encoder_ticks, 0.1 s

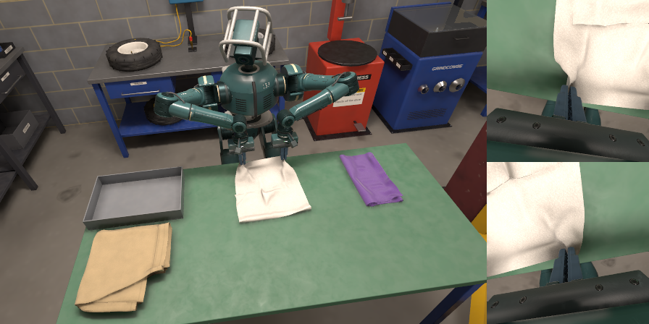R joints 119 34 -116 122 -76 70 84, 364 -110 879, 3 1 -100, -7 -100 -2, 3. L joints 114 29 -111 117 -77 72 78, 376 80 878, 4 -1 -100, -7 -100 0, 3. Torso joints 285. Base. Camera 1357 -256 1823, -72 11 -69, 19 98 -5
3400,2440,728,3439,1188,2840,3004,3,3348,2380,781,3384,1171,2870,2940,3,285,0,0,2048

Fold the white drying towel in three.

3379,2436,750,3353,1284,2895,2909,5,3332,2366,803,3294,1267,2932,2854,5,285,0,0,2048
